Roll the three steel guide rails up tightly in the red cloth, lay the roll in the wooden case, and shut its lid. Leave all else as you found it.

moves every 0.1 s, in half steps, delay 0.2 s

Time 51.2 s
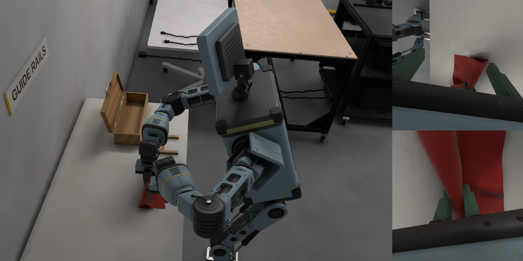C539 R474830552500600500600500495019e496768625 L494798501500599512400500504110e529726428

R498484501
R498466504
R497450512
R496436524
R493422536
R490416549500498500500
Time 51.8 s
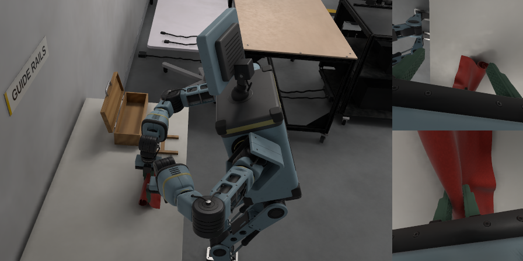C539 R474825553500600500600500495019e495765627 L493798501500599512400500505110e529726428

R491418556
R492420560
R490420562
R487424564500498500500
R484430566
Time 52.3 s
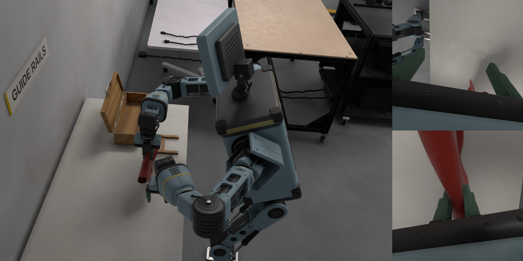C539 R471802568500600500600500496019e494755640 L493798501500599512400500505110e529726428

R482444573
R477458580500500503500
R471472589501498504500
R468482597501498504500
R466490601501500504500
